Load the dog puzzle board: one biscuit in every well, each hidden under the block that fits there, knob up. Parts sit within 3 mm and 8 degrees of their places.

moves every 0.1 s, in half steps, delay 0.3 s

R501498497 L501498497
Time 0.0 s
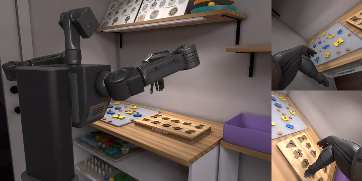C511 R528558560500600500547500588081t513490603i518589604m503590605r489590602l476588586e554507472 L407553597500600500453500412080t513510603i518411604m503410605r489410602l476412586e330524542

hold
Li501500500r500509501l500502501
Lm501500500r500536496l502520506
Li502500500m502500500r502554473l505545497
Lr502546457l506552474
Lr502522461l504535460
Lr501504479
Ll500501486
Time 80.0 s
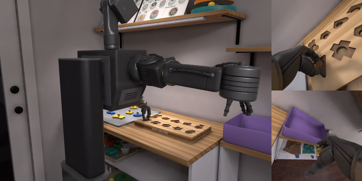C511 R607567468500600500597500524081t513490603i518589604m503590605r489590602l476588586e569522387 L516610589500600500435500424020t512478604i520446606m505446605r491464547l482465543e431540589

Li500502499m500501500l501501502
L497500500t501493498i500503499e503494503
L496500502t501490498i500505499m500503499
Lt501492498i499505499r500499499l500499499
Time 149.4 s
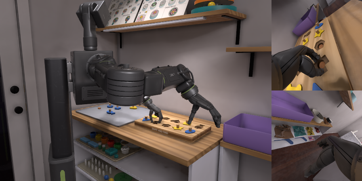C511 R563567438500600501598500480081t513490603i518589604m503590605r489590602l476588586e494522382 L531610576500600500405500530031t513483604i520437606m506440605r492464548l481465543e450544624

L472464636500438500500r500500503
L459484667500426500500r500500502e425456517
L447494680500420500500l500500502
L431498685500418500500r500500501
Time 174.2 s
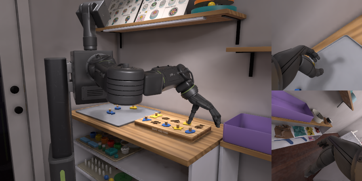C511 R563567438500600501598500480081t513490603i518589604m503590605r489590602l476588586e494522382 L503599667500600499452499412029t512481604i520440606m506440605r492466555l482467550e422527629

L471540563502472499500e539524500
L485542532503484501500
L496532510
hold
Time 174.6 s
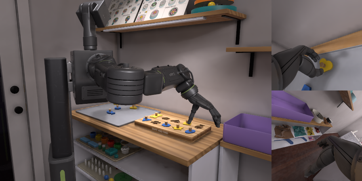C511 R563567438500600500598500480081t513490603i518589604m503590605r489590602l476588586e494521382 L494602688500600499481500402029t512481604i520440606m506440605r492466555l482467550e427530629

hold
L499500498500500500500
hold
hold
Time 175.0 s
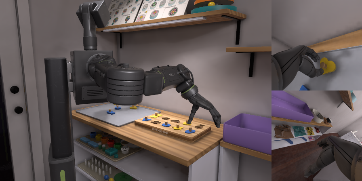C511 R563567438500600500598500480081t513490603i518589604m503590605r489590602l476588586e494522382 L492607691500600500486500401029t512481604i520440606m506440605r492466555l482467550e431533629

hold
hold
hold
L501498497
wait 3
L497514497
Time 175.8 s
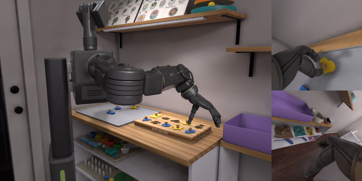C511 R563567438500600500598500480081t513490603i518589604m503590605r489590602l476588586e494522382 L493607691500600500486500401029t512481604i520440606m506440605r492466555l482467550e431533629

L497528497t500498500i500504499m500502500
L497538499t500492500i500510499m500508500
L499534498t500489500i500511500m500512500
L499522498t501497500i499501500m500501500
L499510498t500501500i499500500m500501500
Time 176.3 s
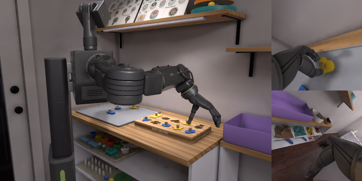C511 R563567438500600500598500480081t513490603i518589604m503590605r489590602l476588586e494522382 L493609691500600500486500401028t512481604i520440605m506440605r492466555l482467550e431534629

Lt500501500i500501500m500501500
L497500499t500495499i500505499m500505499
Lt501490497i499507498m499506498r500500498l500500498
Lt500496500i500503500m500503500r500500501l500501500
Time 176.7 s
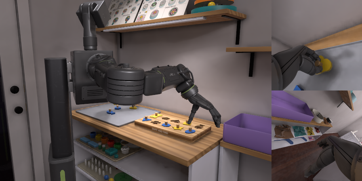C511 R563567438500600500598500480081t513490603i518589604m503590605r489590602l476588586e494522382 L493613691500600500486500401016t513475604i520447605m506446605r492466555l482467550e433536628

Lt500498500i500501500m500501500r500500501
Lt501494498i500503499m500503499r500500499l500500499
L497490499t501489496i499505498m500505497l501500498
L497472499
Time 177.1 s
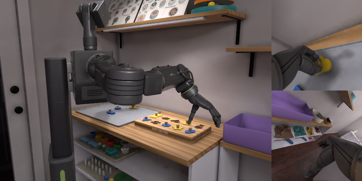C511 R563567438500600500598500480081t513490603i518589604m503590605r489590602l476588586e494522382 L493614691500600500486500401010t513473604i520450605m505450605r492466554l482467549e433536628

L502446495500502500500i499506498m500505498r500500498l501500498
L507418486500508500500r500500498
L522404463500524500500r500500498l500500498
L543408429500548500500r500500498l500500498
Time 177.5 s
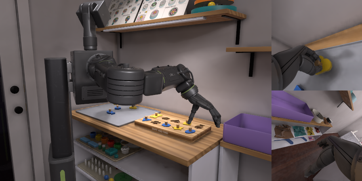C511 R563567438500600500598500480081t513490603i518589604m503590605r489590602l476588586e494522382 L493612691500600500486500401009t513472604i520450605m506450605r492466554l483467548e433536628

L564426397499570498500
L581452373500586500500r500500498l500500498
L590474359500596500500
L596488352498602501500r500500498l500499498
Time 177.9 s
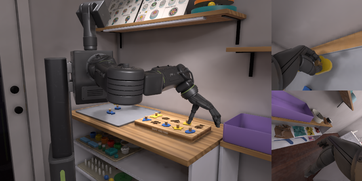C511 R563567438500600500598500480081t513490603i518589604m503590605r489590602l476588586e494522382 L496599686500600500475500403009t513472604i520451605m506450605r492466551l482467546e427529629

L597496349497604499500
L597498349497604499500
L595500350499604498500r500499499l500499499e550516502
L597500349499602498500e566524499
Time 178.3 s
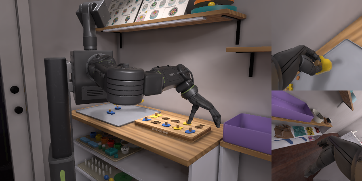C511 R563567438500600500598500480081t513490603i518589604m503590605r489590602l476588586e494522382 L510593665499600501432500427009t513472604i520451605m506450605r492466549l482467544e424527629

L597498349499602498500
L597498349497602499500
L597498349497604499500r500499499l500499500
L597498349497604499500
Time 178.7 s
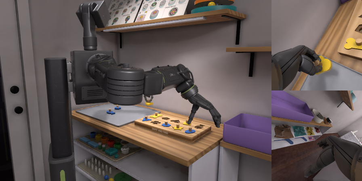C511 R563567438500600500598500480081t513490603i518589604m503590605r489590602l476588586e494522382 L525593641499600501403499476009t513472604i520451605m506450605r492466548l482466543e431530630

L597498349499604498500
L595496350499602498500
L590500354499600498500e652526427
L587502362499594498500e652516411
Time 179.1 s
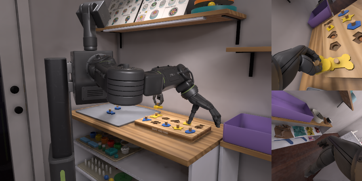C511 R563567438500600500598500480081t513490603i518589604m503590605r489590602l476588586e494522382 L541593617499600500405499533009t513472604i520451605m506450605r492465547l482465543e447536627

L574516382499580498500
L556536409499562498500
L534550439499542498500
L515552468
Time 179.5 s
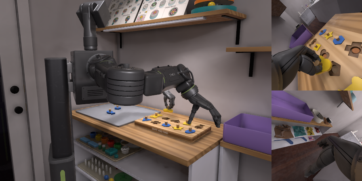C511 R563567438500600500598500480081t513490603i518589604m503590605r489590602l476588586e494522382 L557594594499600500438499578009t513472604i520451605m506450605r492465547l482465543e471541617

L504542488
L499528498
L498516501
L498510501
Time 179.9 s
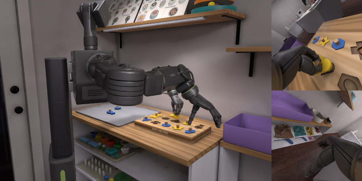C511 R563567438500600501598500480081t513490603i518589604m503590605r489590602l476588586e493522382 L565600581500600500463500593009t513472604i520451605m506450605r492465547l482465543e486544604

hold
hold
L496498501
hold
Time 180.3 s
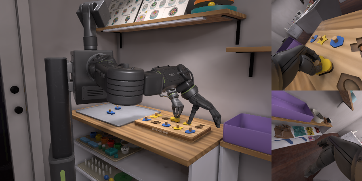C511 R563567438500600501598500480081t513490603i518589604m503590605r489590602l476588586e493522382 L565604581500600500464500593009t513472604i520451605m506450605r492465547l482465543e487546602

hold
hold
hold
hold
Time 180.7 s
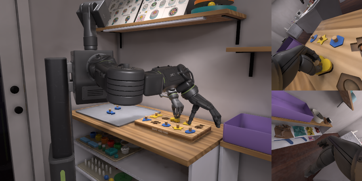C511 R563567438500600501598500480081t513490603i518589604m503590605r489590602l476588586e493522382 L565605581500600500463500593009t513472604i520451605m506450605r492465547l482465543e487546602

L496498501
L495498504
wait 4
L497500499
L500504500
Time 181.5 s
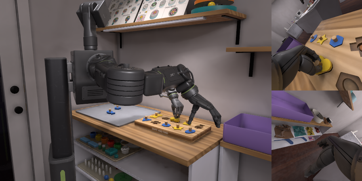C511 R563567438500600501598500480081t513490603i518589604m503590605r489590602l476588586e493522382 L565605582500600500463500593009t513472604i520451605m506450605r492465547l482465543e486546602

L500506500
L500508500
L498510501
L497512499
L496512500
L496512500
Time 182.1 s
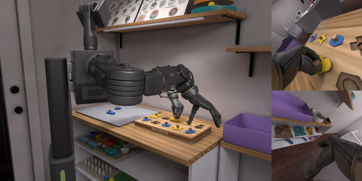C511 R563567438500600501598500480081t513490603i518589604m503590605r489590602l476588586e493522382 L565606582500600500463500593009t513472604i520451605m506450605r492465547l482465543e487546601

L496510501
hold
hold
hold
